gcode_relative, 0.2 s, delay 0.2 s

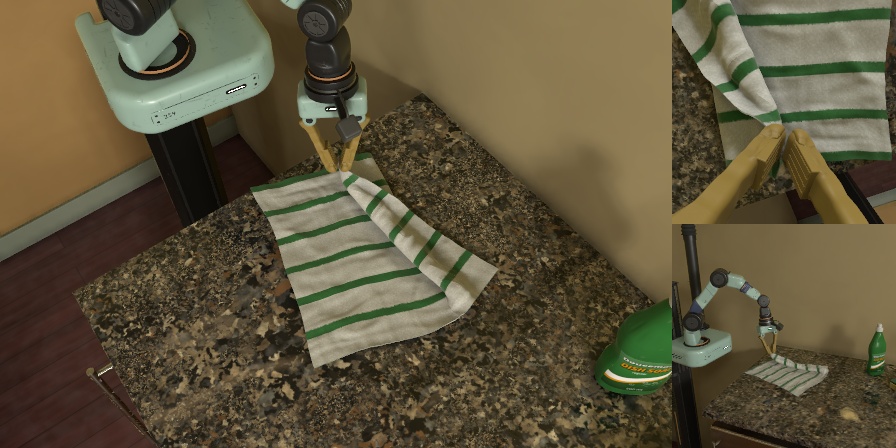R 350 156 80, 18 -6 -98, -45 -89 -2, 2. Camera 904 -92 827, -51 22 -83, 46 89 -5

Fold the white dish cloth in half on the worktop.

G91 G1 X-13.3 Y-32.2 Z-13.2 A-0.2 B0.8 C1.4 S1.0
